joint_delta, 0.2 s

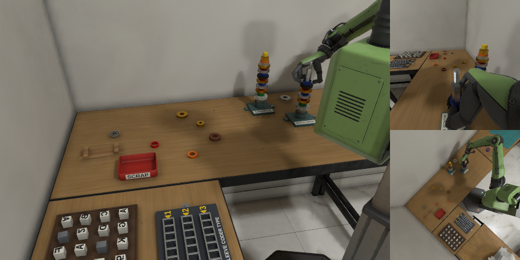R joints -44 116 88 56 108, 410 -350 166, -36 43 -83, 77 64 0, 25, tips 17 19 107, 16 74 108, 6 44 68, -10 42 61. Torso joints 637. Base. Camera -193 675 704, 66 -50 -56, -62 -79 -2

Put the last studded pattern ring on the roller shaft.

R506495482498519512t499490509i499511510m500500505r500499504 B500500500
